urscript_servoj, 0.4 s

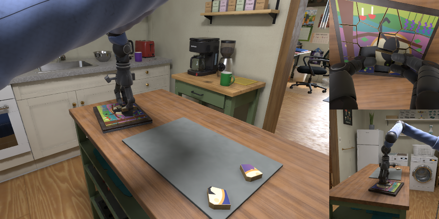R joints 114 3 -108 98 -69 20 105, 684 196 49, 1 3 -100, 17 98 3, 34, tips 0 -30 159, 15 26 160, -15 26 160. Torso joints 581. Base. Camera 259 -584 403, 60 70 -39, 76 -65 0
servoj([1.9845, 0.0452, -1.8815, 1.7021, -1.1962, 0.3575, 1.8384])
rq_move(198)
set_thumb([0.000, -0.030, 0.159])
set_index([0.015, 0.026, 0.160])
set_middle([-0.015, 0.026, 0.160])
set_torso([0.581])
set_base([0.000, 0.000, 0.0000])

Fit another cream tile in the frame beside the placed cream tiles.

servoj([1.9718, 0.0372, -1.8882, 1.6968, -1.1976, 0.3458, 1.8463])
rq_move(223)
set_thumb([0.000, -0.027, 0.158])
set_index([0.015, 0.024, 0.159])
set_middle([-0.015, 0.024, 0.159])
set_base([0.000, 0.000, -0.0003])
